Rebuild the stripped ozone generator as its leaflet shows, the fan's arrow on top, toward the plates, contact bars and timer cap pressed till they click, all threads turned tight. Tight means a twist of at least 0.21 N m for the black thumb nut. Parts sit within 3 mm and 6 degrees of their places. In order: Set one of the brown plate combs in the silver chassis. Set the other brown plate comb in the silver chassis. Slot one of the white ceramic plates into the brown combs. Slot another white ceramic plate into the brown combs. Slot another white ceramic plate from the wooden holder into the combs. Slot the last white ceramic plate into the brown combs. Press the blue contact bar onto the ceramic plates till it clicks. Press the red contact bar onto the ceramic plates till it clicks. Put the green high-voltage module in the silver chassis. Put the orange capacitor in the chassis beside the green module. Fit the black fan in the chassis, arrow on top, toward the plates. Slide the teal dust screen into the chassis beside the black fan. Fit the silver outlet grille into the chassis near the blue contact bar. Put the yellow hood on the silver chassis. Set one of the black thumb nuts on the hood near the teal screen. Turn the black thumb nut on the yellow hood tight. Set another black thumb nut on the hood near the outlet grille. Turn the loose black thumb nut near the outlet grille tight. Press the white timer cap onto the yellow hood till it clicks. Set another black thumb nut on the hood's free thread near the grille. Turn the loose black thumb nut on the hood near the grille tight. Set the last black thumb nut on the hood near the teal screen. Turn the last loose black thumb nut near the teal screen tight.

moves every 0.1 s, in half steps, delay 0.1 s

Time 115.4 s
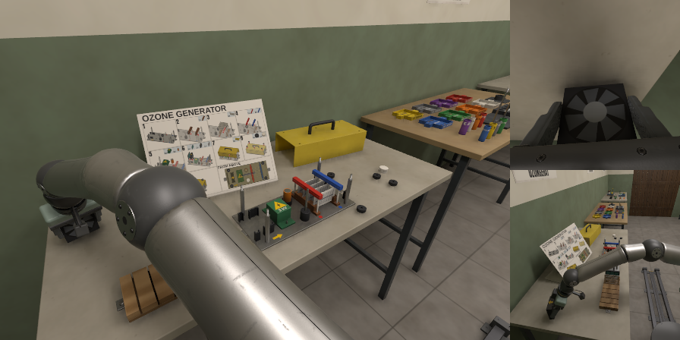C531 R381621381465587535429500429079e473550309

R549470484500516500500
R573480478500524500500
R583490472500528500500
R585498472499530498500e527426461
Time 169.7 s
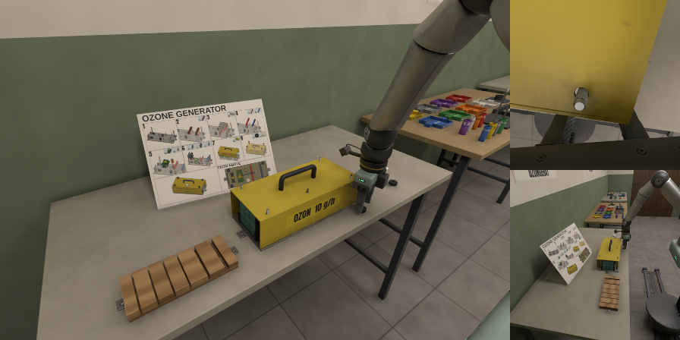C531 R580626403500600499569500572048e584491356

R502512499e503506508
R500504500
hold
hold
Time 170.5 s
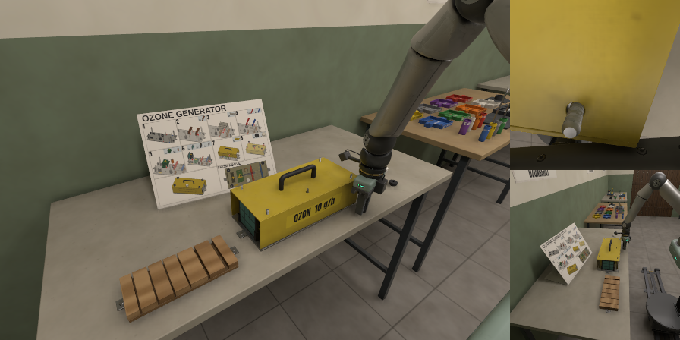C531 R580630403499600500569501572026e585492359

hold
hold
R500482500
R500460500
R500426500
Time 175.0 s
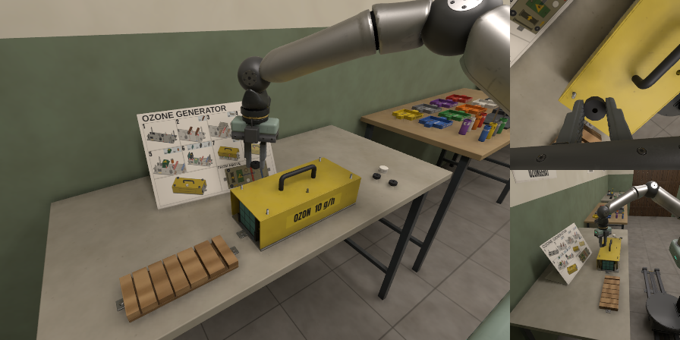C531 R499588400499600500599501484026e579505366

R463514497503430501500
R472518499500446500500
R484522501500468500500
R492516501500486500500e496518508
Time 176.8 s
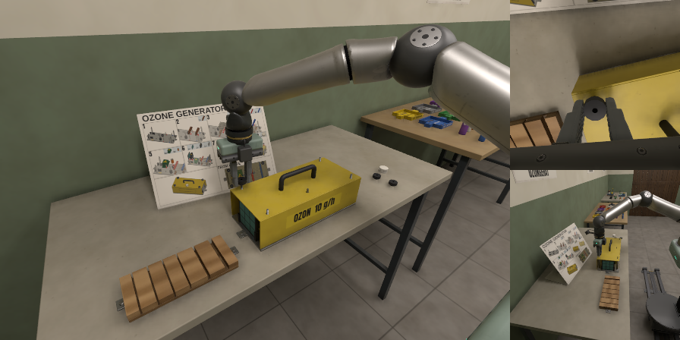C531 R490601399500600500592500539026e572518370

R500506500
hold
hold
hold
R500508500
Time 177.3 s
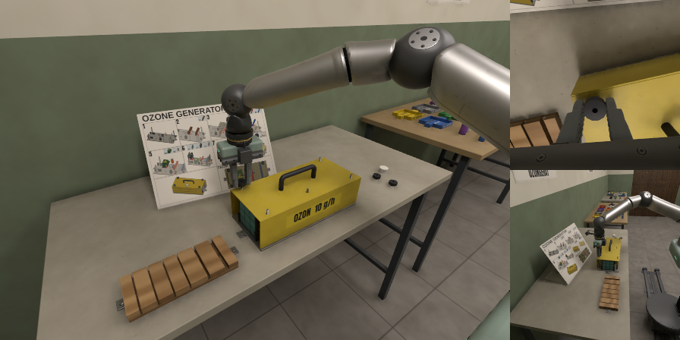C531 R490602399500600500592500539026e572518370

R500514500500506500500
R500510500500548500500
R500502500500592500500
R500502500500610500500e489486487
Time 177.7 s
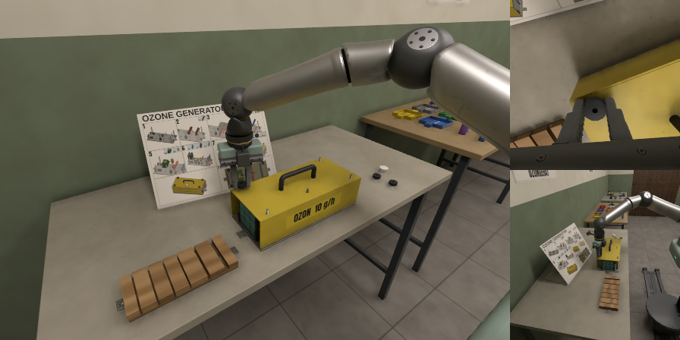C531 R490604399500600500599500515025e571518370

R500502500500614500500
R500502500500614500500
R500502500500614500500
R500502500500616500500
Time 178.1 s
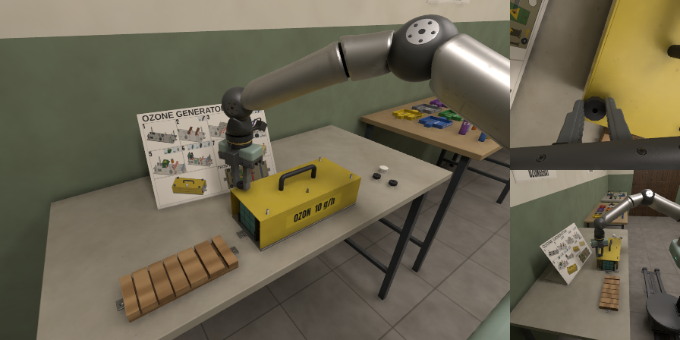C531 R490604399500600500575500434025e569514366

R500502500500614500500e486486484
R500502500500614500500
R500502500500614500500
R500502500500614500500
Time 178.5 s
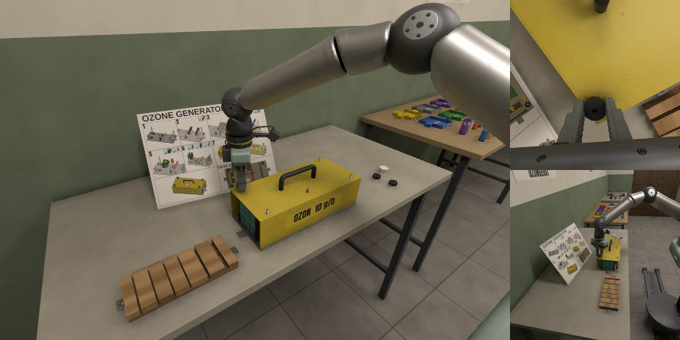C531 R490604399500600501497501400025e565511362

R500502500500614500500
R500502500500616500500
R500502500500616500500e484494484
R500502500500614500500
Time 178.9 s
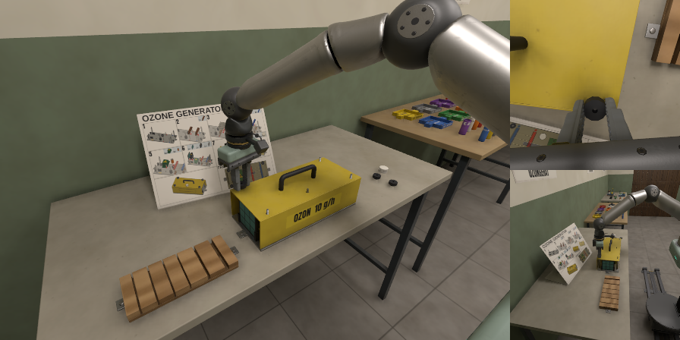C531 R490604399500600501421501439025e560508356

R500502500500614500500
R500502500500614500500
R500502500500614500500
R500502500500614500500
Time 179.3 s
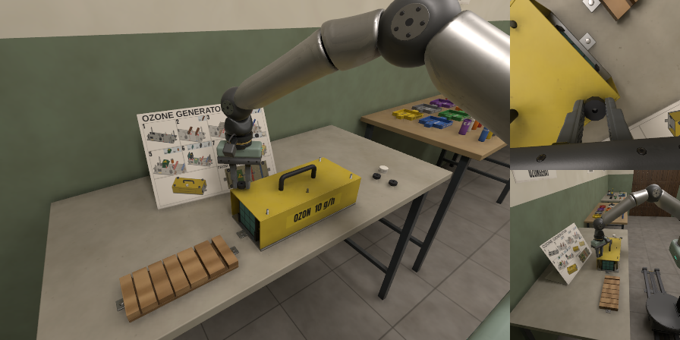C531 R490604399500600500402500522025e557506352

R500502500500614500500
R500502500500614500500
R500502500500614500500
R500500500500614500500e484498482
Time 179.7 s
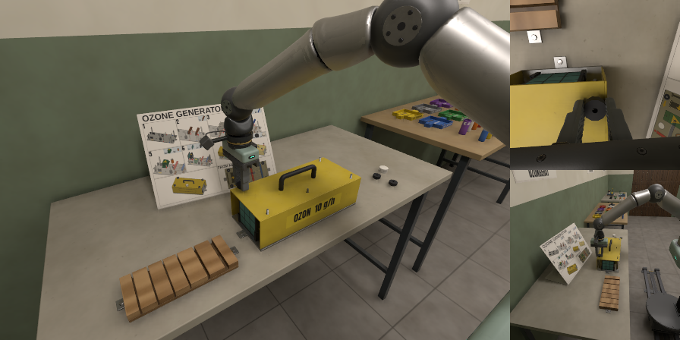C531 R490604399500600500454500589025e552505347

R500500500500606500500
R500500500500566500500
hold
hold
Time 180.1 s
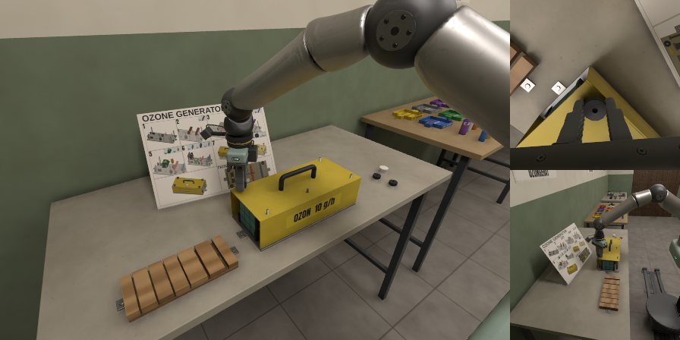C531 R490604399500600500514500599025e549505343

R500500500500500500500
hold
hold
R500500500500500500513
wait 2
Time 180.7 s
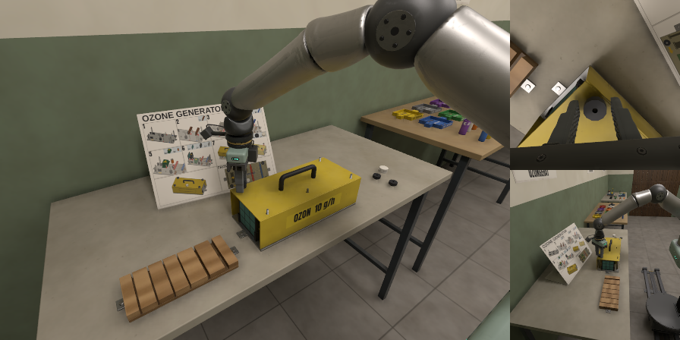C531 R490604399500600500515500599038e549505343

hold
R500500500500492500500
R500500500500454500500
R500500500500412500500
R500500500500392500500
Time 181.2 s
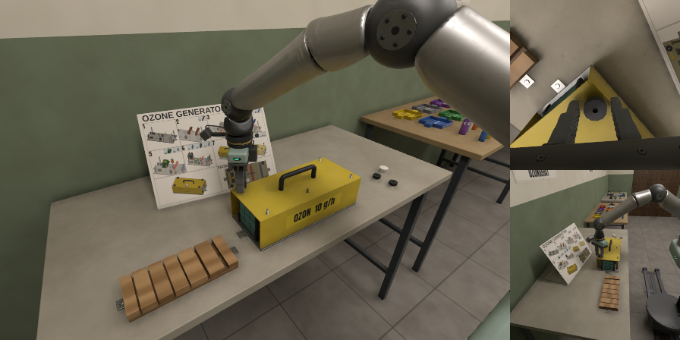C531 R490604399500600500499500600038e549505344

R500500500500390500500
R500500500500390500500
R500500500500390500500
R500500500500390500500e524506528
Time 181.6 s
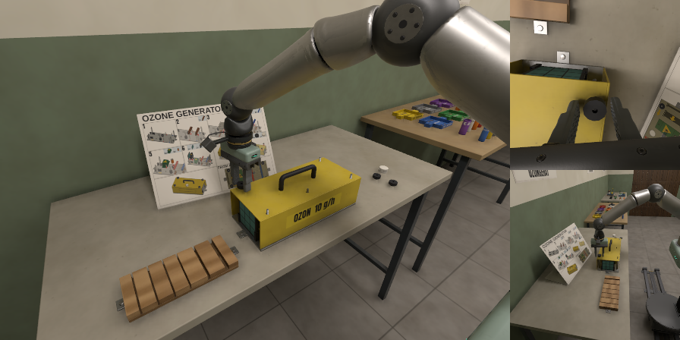C531 R490604399500600500425500567038e553505348

R500500500500390500500
R501500502500390500500
R500500500500390500500
R500500500500390500500
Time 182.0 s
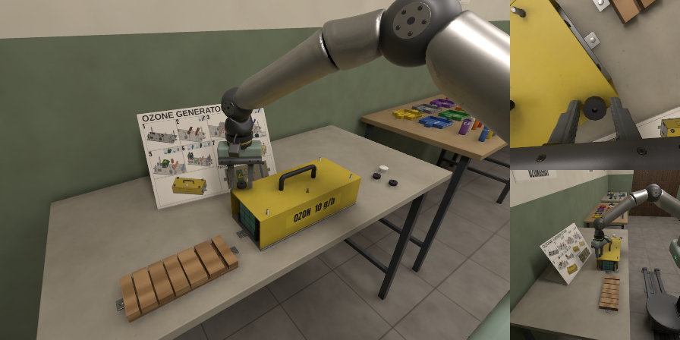C531 R490604399500600500401500488038e558506354

R502500499499390498500
R500500500499392498500
R498500501500392500500
R500500500500390500500e523514524
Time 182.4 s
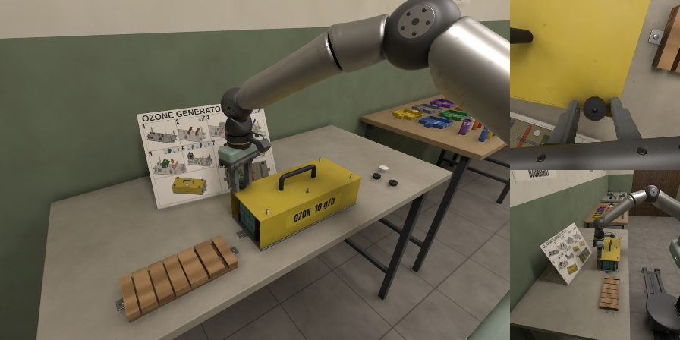C531 R490604399500600500443501418038e561508358

R502500499500390500500
R500500500500390500500
R500500500500390500500
R500500500500390500500
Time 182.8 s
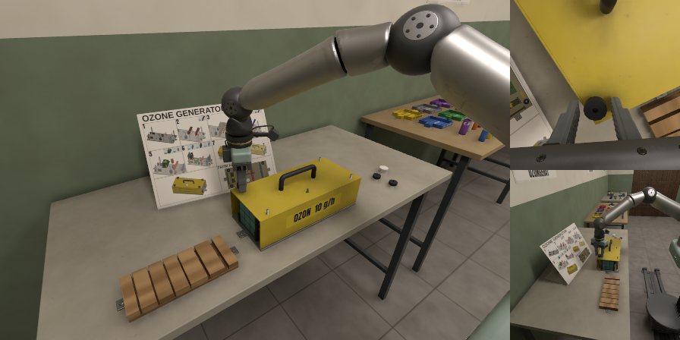C531 R490604399500600501523501403038e566511363

R500500500500390500500
R500500500500390500500
R500500500500390500500e516522522
R500500500500390500500
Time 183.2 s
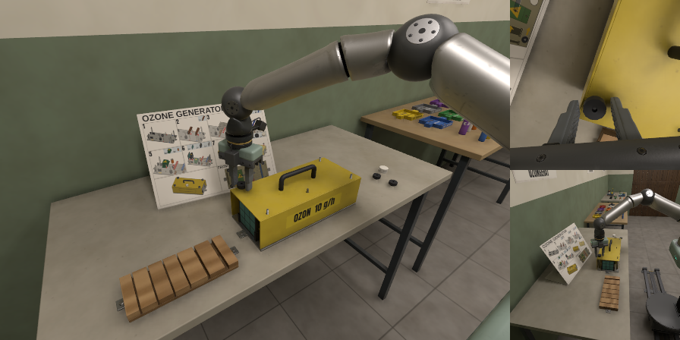C531 R490604399500600500588500453038e569515366

R500500500500390500500
R500500500500390500500
R500500500500398500500
R500500500500436500500
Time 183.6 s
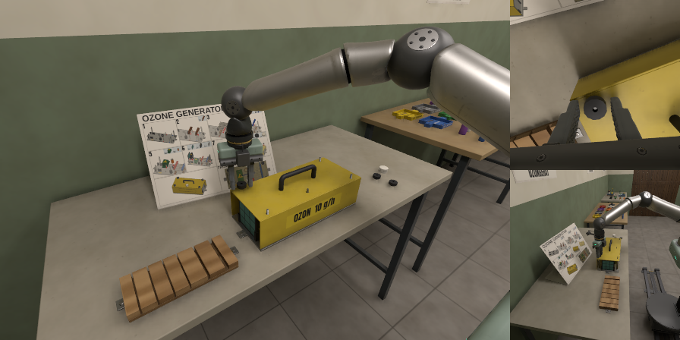C531 R490603399500600500594500535038e572519370

R500500500500478500462
hold
hold
hold
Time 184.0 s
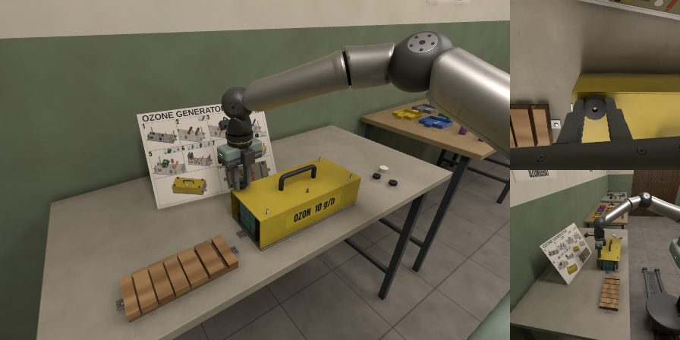C531 R490603399500600500580500560025e572520371

R500500500500508500500
R500502500500548500500
R500502500500590500500e496490493
R500502500500606500500
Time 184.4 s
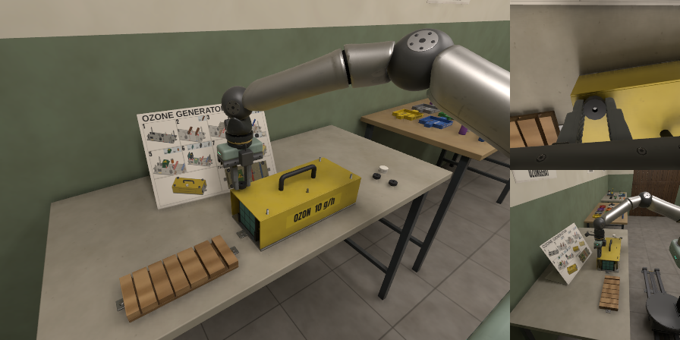C531 R490603399500600500593500538025e572519370

R500502500500608500500
R500502500500610500500
R500502500500610500500
R500502500500610500500
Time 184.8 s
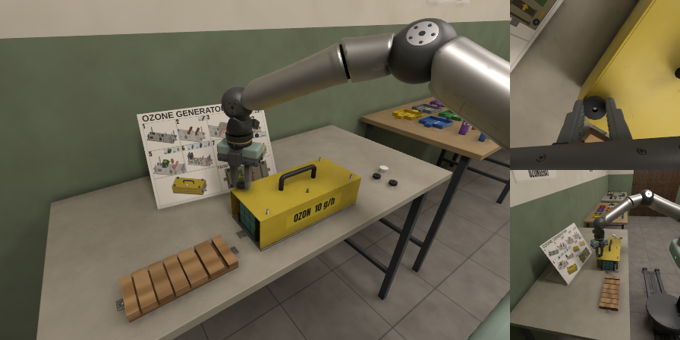C531 R490603399500600500590500456025e570516367

R500502500500610500500e489486485
R500502500500610500500
R500502500500610500500
R500502500500612500500
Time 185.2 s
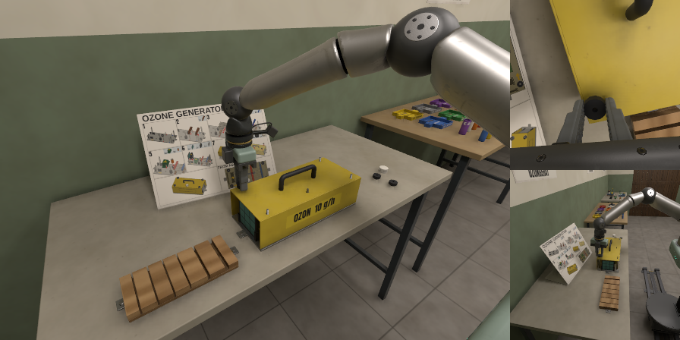C531 R490603399500600500527500404025e566512364

R500502500500610500500
R500502500500610500500
R500502500500610500500e486492484
R500502500500610500500
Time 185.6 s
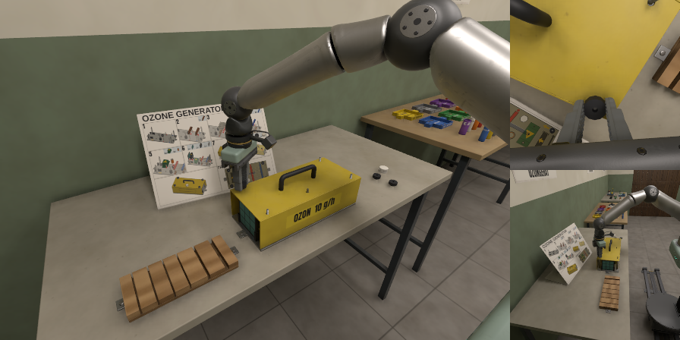C531 R490603399500600501446501416025e562509359

R500502500500610500500
R500502500500610500500
R500502500500610500500
R500502500500610500500
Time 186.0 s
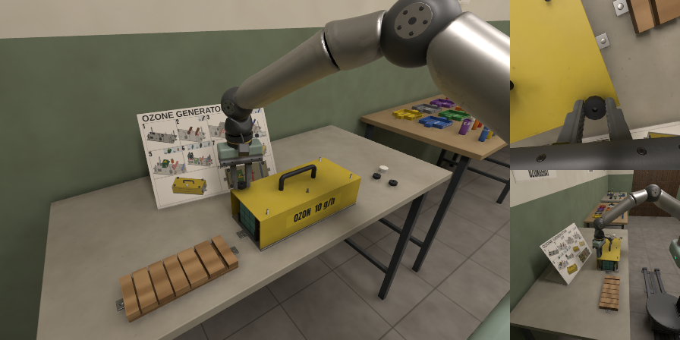C531 R490604399500600500401500485025e558507354

R500502500500610500500
R500502500500610500500
R500502500500610500500e486498484
R500502500500610500500
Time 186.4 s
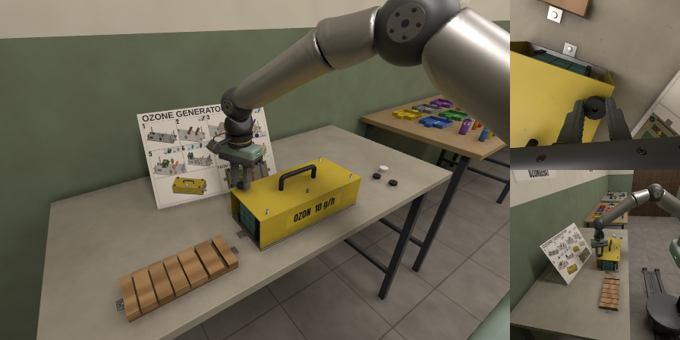C531 R490604399500600500423500564025e554506349

R500502500500610500500
R500502500500610500500
R500502500500602500500
R500502500500562500500
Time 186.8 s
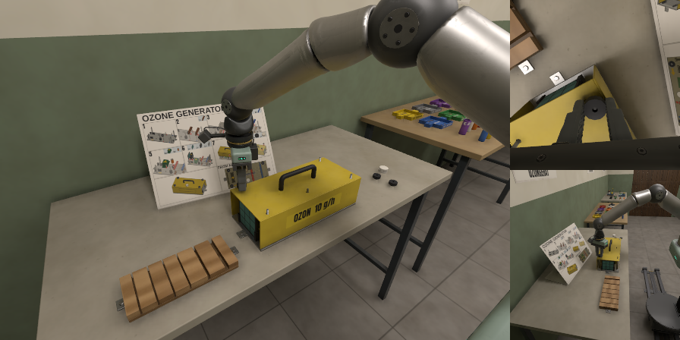C531 R490604399500600500496500600025e550505345

R500502500500522500500
hold
hold
hold
R500502500500498500513
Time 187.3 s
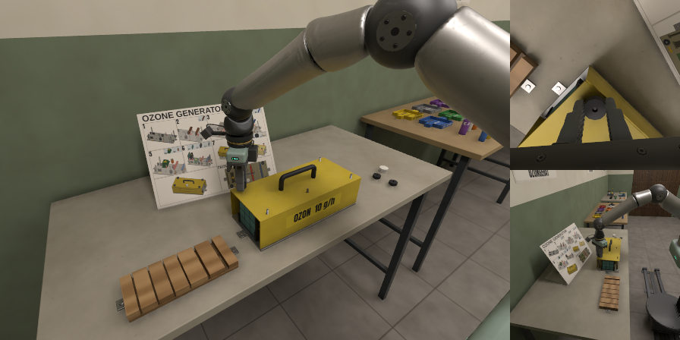C531 R490604399500600500515500599025e549505343

hold
hold
hold
R500500500500492500500
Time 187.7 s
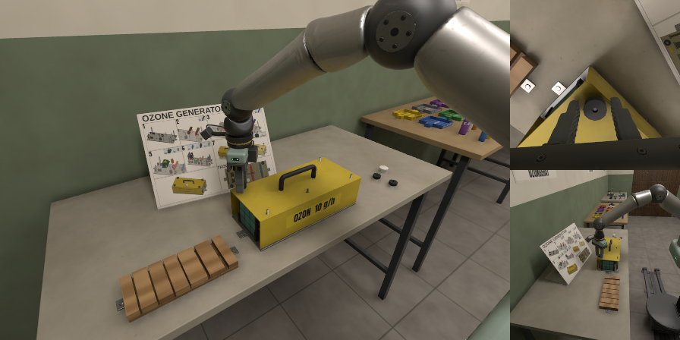C531 R490604399500600500514500599038e548505343

R500500500500454500500
R500500500500412500500
R500498500500394500500
R500500500500390500500
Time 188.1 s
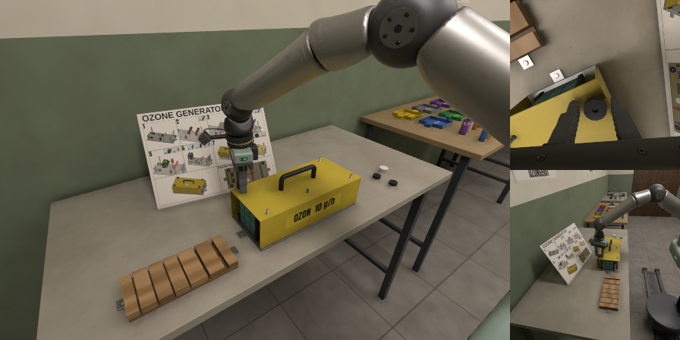C531 R490604399500600500470500595038e550505345

R500500500500390500500e524502528
R500500500500390500500
R501500502500390500500
R500500500500390500500
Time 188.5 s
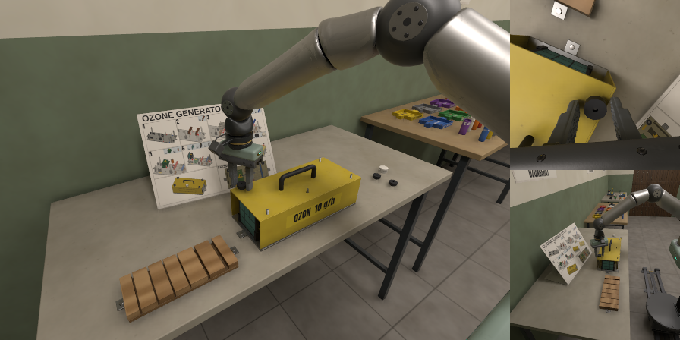C531 R490604399500600500408500540038e555506350

R500500500500390500500
R500500500500390500500
R500500500500390500500
R500500500499390498500
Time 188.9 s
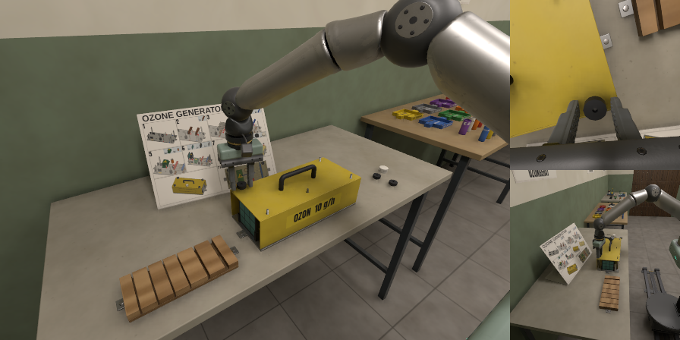C531 R490604399500600501409500458038e559507355

R500500500499390498500e519516525
R498500501500390500500
R501500502500390500500
R499502498500390500500
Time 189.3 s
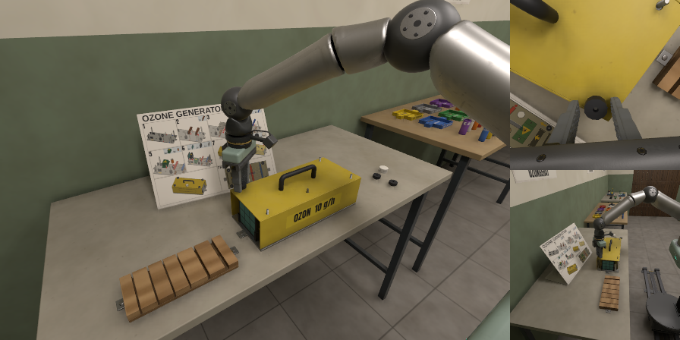C531 R490604399500600501471501404038e563509360

R500502500500390500500
R502500499500390500500
R500500500500390500500
R500500500500390500500e518520523
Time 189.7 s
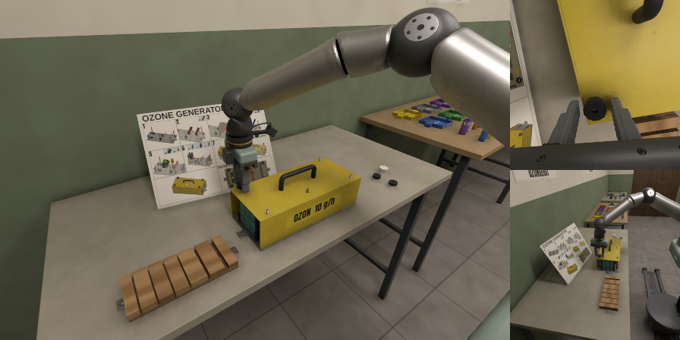C531 R490604399500600500553500415038e567512364

R500500500500390500500
R500500500500390500500
R498500501500390500500
R500500500500390500500
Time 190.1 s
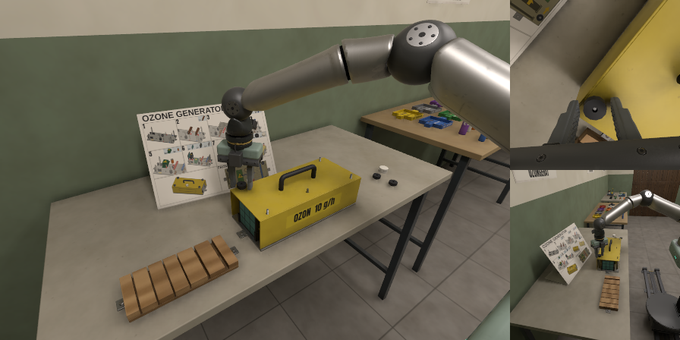C531 R490604399500600500599500483038e570516368

R500500500500390500500
R500500500500398500500e511522515
R500500500500438500500
R500500500500480500462
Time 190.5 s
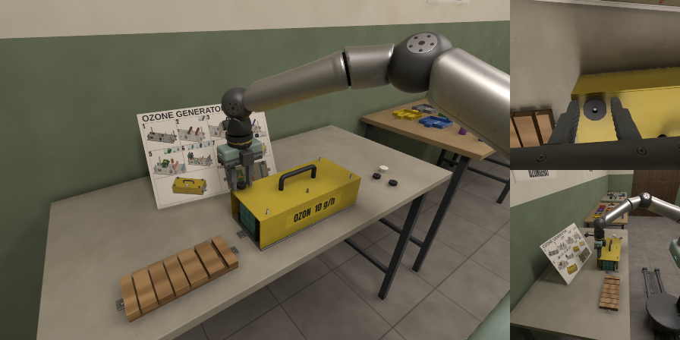C531 R490604399500600500583500556038e572520371

R499500498500496500500
hold
hold
R500500500500508500500
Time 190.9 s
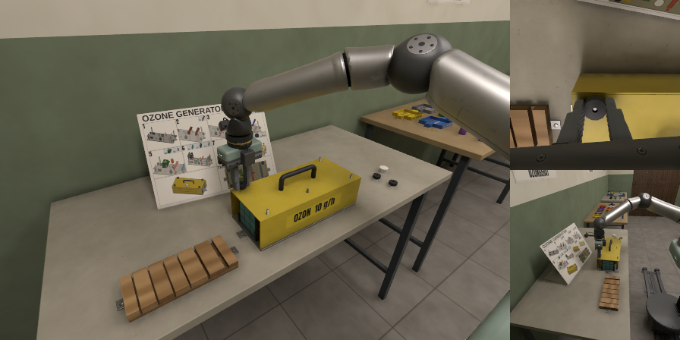C531 R490604399500600500580500560025e573521371

R500502500500548500500
R500502500500590500500
R500502500500606500500
R500502500500610500500e492484488
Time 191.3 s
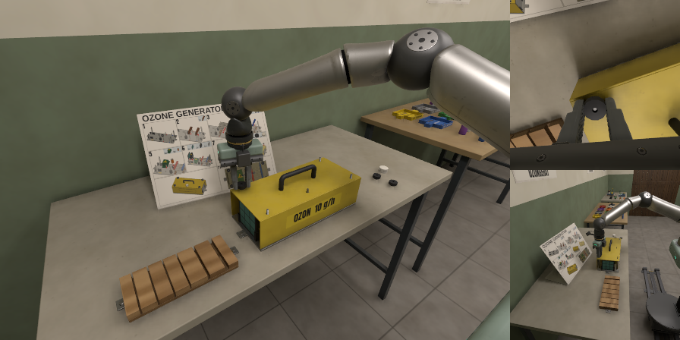C531 R490604399500600500598500518025e571519370

R500502500500610500500
R500502500500610500500
R500502500500610500500
R500502500500610500500
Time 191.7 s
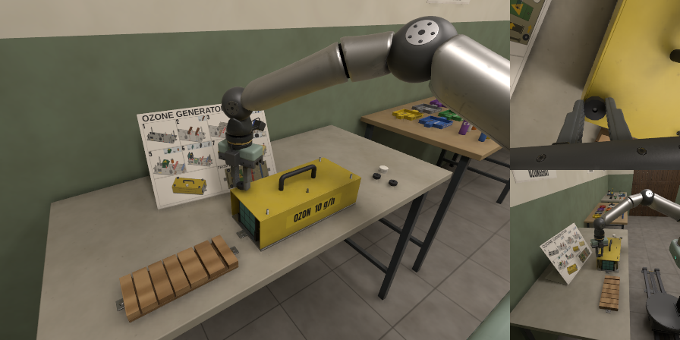C531 R490604399500600500579500438025e569515367

R500502500500610500500
R500502500500610500500e486488484
R500502500500610500500
R500502500500610500500
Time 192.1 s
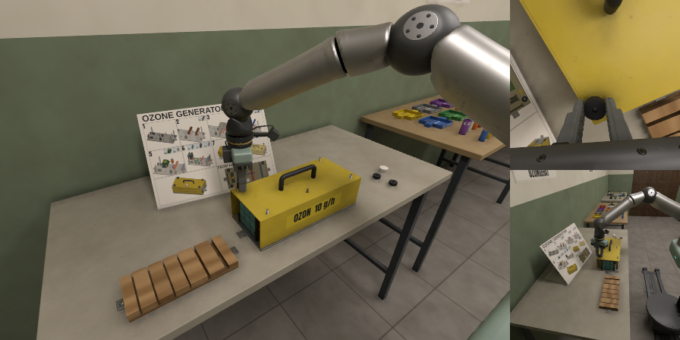C531 R490604399500600500506500400025e566511362

R500502500500610500500
R500502500500610500500
R500502500500610500500e484494484
R500502500500610500500
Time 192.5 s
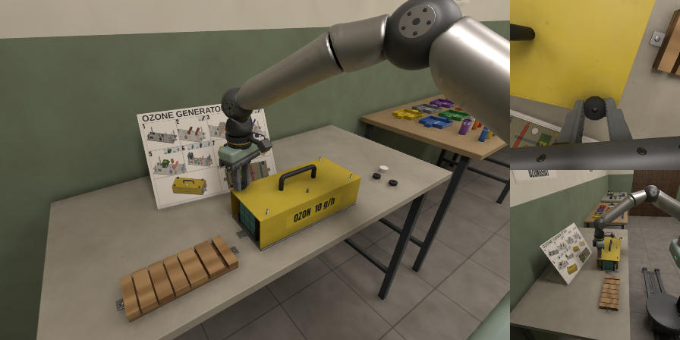C531 R490604399500600500429500429025e561508358

R500502500500610500500
R500502500500610500500
R500502500500610500500
R500502500500610500500
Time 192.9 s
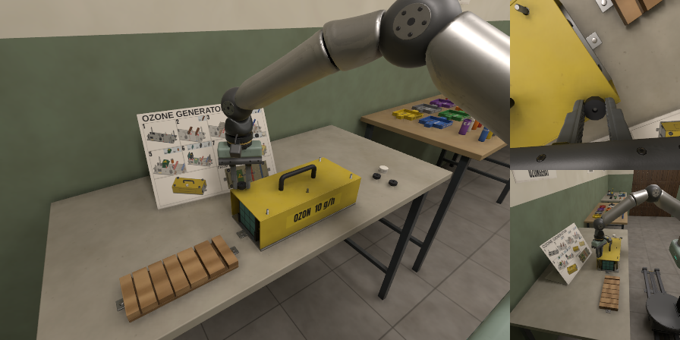C531 R490604399500600500400500506025e558507353

R500502500500610500500
R500502500500610500500
R500502500500610500500e484498484
R500502500500610500500
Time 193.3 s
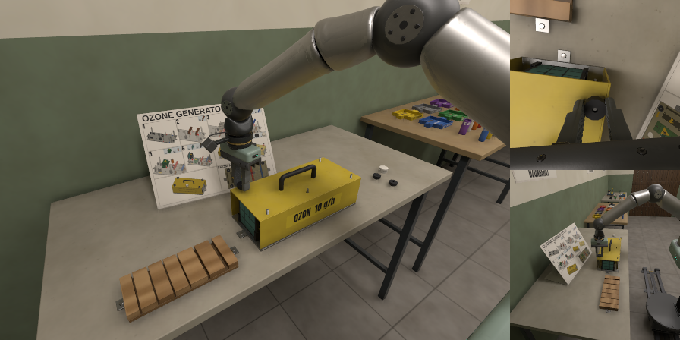C531 R490604399500600500438500579025e553506348

R500502500500610500500
R500502500500602500500
R500502500500564500500
hold
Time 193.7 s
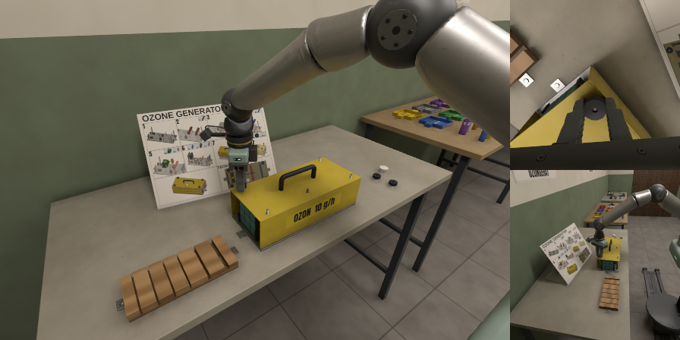C531 R490604399500600500511500599025e549505344

hold
hold
hold
R500502500500500500513
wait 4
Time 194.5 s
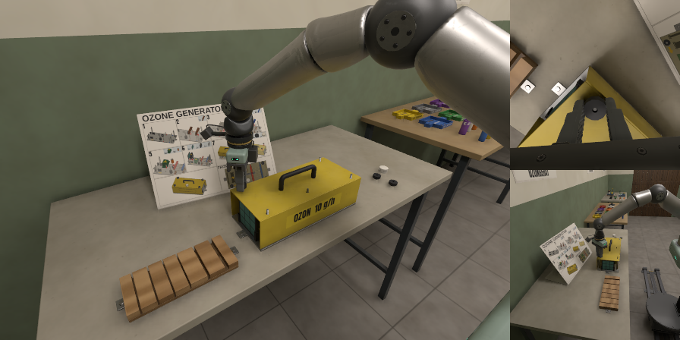C531 R490604399500600500515500599026e549505343

hold
R500500500500492500500
R500500500500452500500
R500500500500412500500
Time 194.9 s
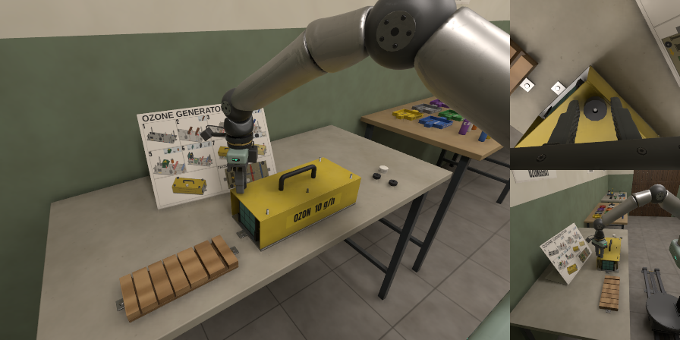C531 R490604399500600500507500600038e549505343

R500498500500394500500
R500498500500390500500
R500500500500390500500e524504528
R500502500500390500500
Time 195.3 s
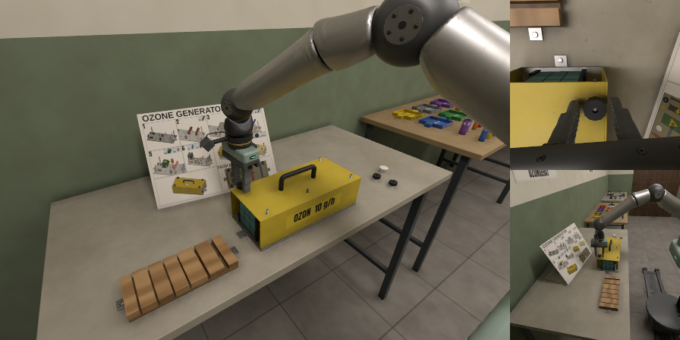C531 R490604399500600500433500574038e552505347

R501500502500390500500
R500498500500390500500
R500500500500390500500
R500500500500390500500
